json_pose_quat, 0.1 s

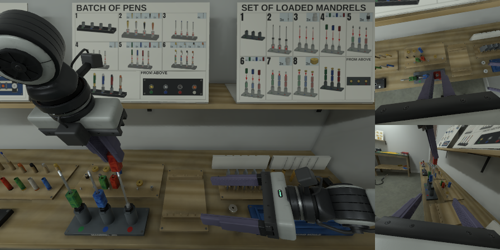R 422 -35 1000, 23 91 -34, 97 -24 0, 100. L 443 203 1104, 37 2 -93, 6 -100 0, 21. Base. Head 4 31. Camera 160 7 1367, 85 6 -52, 7 -100 0
{"right": {"position": [0.422, -0.035, 1.000], "rotation": [0.354, -0.646, -0.502, -0.453], "gripper": 0.100}, "left": {"position": [0.443, 0.203, 1.104], "rotation": [0.006, -0.981, -0.031, -0.190], "gripper": 0.021}, "base": [0.000, 0.000, 0.000], "head": [0.072, 0.542]}

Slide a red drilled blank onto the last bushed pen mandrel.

{"left": {"position": [0.443, 0.203, 1.094], "gripper": 0.011}}
